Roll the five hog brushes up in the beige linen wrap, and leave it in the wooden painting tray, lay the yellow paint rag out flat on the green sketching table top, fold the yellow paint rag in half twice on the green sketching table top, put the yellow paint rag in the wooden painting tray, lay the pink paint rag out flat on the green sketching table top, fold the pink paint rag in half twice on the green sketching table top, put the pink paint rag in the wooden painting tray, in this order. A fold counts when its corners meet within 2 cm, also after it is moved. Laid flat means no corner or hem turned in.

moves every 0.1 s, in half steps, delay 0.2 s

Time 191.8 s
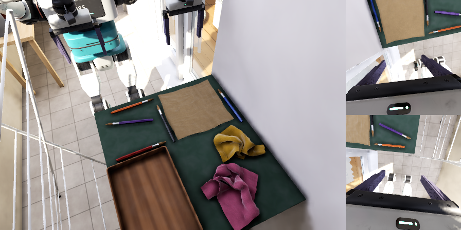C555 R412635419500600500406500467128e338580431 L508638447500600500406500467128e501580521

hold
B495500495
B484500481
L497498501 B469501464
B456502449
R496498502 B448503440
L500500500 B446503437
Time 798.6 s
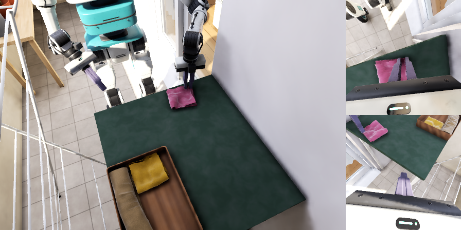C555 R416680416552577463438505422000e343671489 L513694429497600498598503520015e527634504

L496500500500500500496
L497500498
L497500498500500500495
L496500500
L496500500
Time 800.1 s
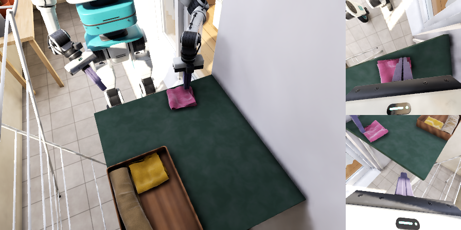C555 R416680416552577463438505422000e343671489 L511694429497600498598504520002e527634504

L510488499499500502500
L513492498499500502500
L513494498499500502500
L513496498499500502500
L510500499499500502500
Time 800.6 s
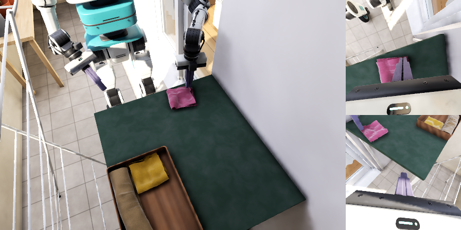C555 R416680416552577463438505422000e343671489 L514691429495600497598505520002e528633504

L507504500500500500500
L504506500501500498500
L503510499502500497500
L503512499
L503510499499500497500
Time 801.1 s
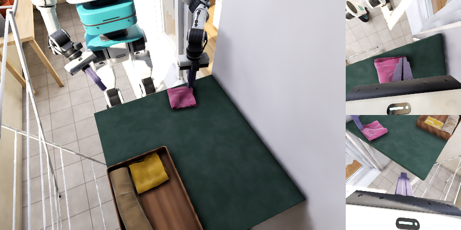C555 R416680416552577463438505422000e343671489 L516691429495600497598506520002e528632505

L502508501499500497510
L502506501501500498506
L500502500501500498508
L500500500501500498500
L500500500501500498500
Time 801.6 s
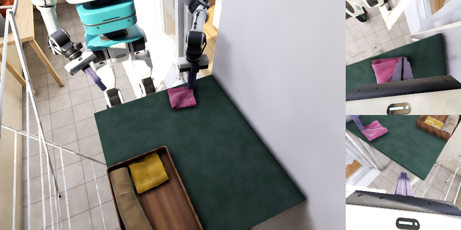C555 R416680416552577463438505422000e343671489 L517694429497600498598503520012e528633504

L503500499501500498508
hold
L504500500501500498500
L506500501
L508500502501500498500
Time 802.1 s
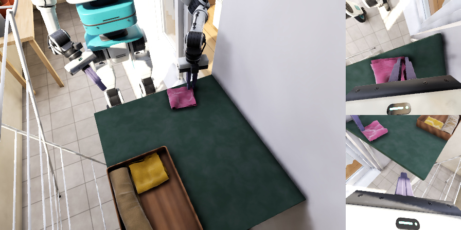C555 R416680416552577463438505422000e343671489 L517693429498600499598502520014e528633504

L510500503
L510500503
L508502502501500498500
hold
L500502500
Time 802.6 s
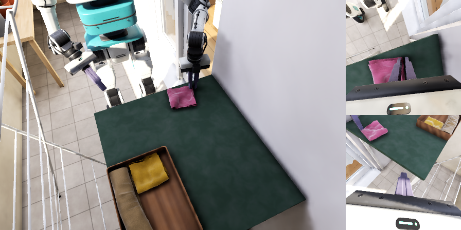C555 R416680416552577463438505422000e343671489 L519693429500600499598500520014e528632504

L500504500
hold
hold
L500502500
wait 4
L500496500
L500488500
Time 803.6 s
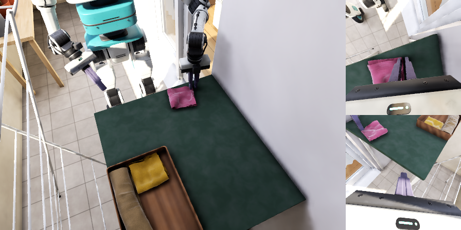C555 R416680416552577463438505422000e343671489 L520694429500600500598500520014e528632504

L500480500
L498476496498498499500
L490474489497484501500
L481474482497472501500
L468474472496466500500
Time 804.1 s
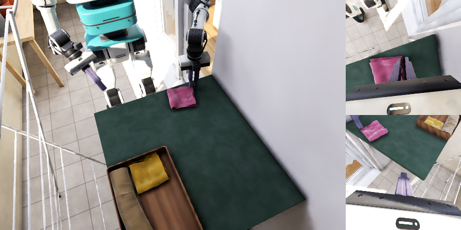C555 R416680416552577463438505422000e343671489 L519690429501600499598500522014e529631504

L459474467497464498500
L459478467498466499500
L466482471496468500500
L480490483497480501500
hold
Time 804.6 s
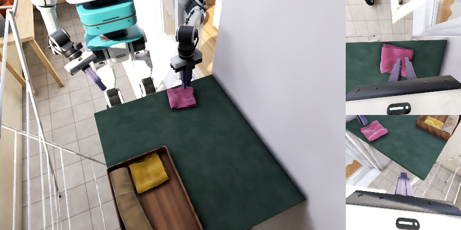C555 R416680416552577463438505422000e343671489 L511683422502600497587500549014e524631496

hold
hold
L500500500e495510501
Le484520500
Le478526498
Le476528497
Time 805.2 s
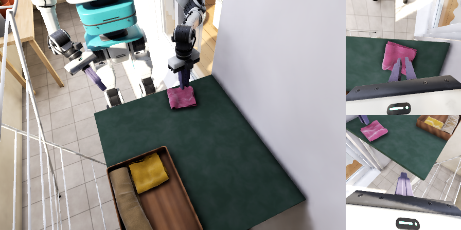C555 R416680416552577463438505422000e343671489 L508682420502600496582501557014e522632494

hold
hold
L501500498500502500511
L498506496501510498500
L493512491503522499522e506484494
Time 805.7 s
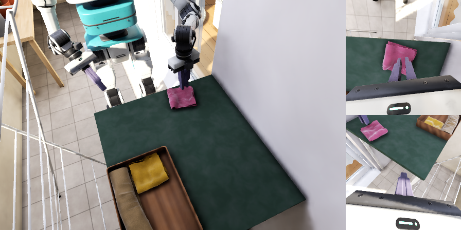C555 R416680416552577463438505422000e343671489 L508682420502600495582501557014e518637494

L489516487503528499500
L491518488503528499528
L490520489502526501500
L492520490502526501500
L495520492502522501500
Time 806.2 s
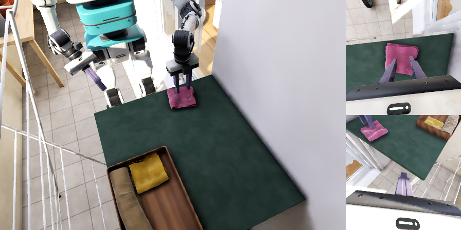C555 R416680416552577463438505422000e343671489 L506686417502600497592500540047e517634491

L499520495502516501500
L499518497502514501500
L498516499502512501500
L498514499
L498514499500502500500
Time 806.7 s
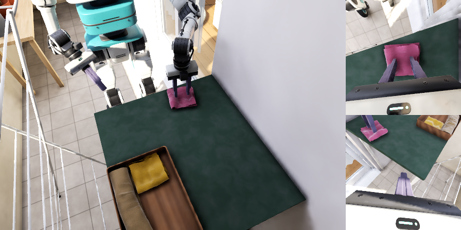C555 R416680416552577463438505422000e343671489 L505691415500600499598500521047e516634490

L500512500
L500508500
hold
hold
L499502502500498500500
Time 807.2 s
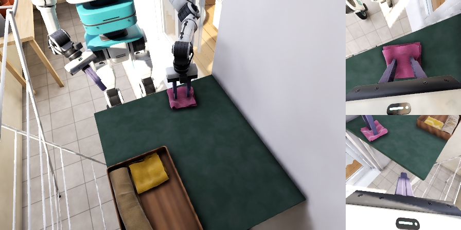C555 R416680416552577463438505422000e343671489 L505694415500600500598500518047e515635489

L498502503500496500500
L497502505500494500500
L495502509500494500500
L494502510500494500500
L493502512500494500500
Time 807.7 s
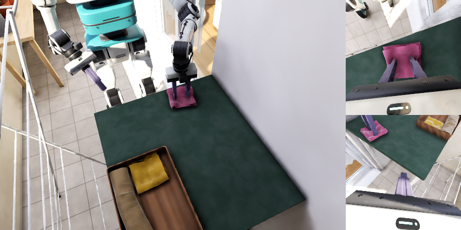C555 R416680416552577463438505422000e343671489 L504694416500600499598500522047e515635490

L490502513500494500500
L491502515500492500500
L491502515502492501500
L491502515502494501500
L488502516500494500500
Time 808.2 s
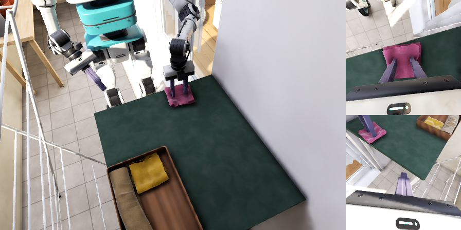C555 R416680416552577463438505422000e343671489 L502694419501600499596500528047e516637493

L488502516500494500500
L491502515500494500500
L492502514502494501500
L492502514502494501500
L493502512500494500500
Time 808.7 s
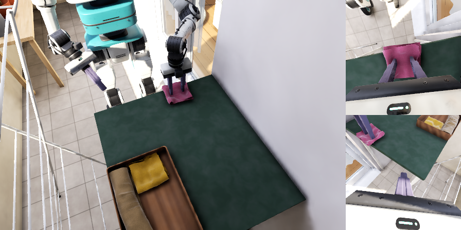C555 R416680416552577463438505422000e343671489 L499694423501600499594500533047e517639496

L496502511500494500500
L498500508500494500500
L497494505500494500500
L498486503497496501500
L499478502496496500500
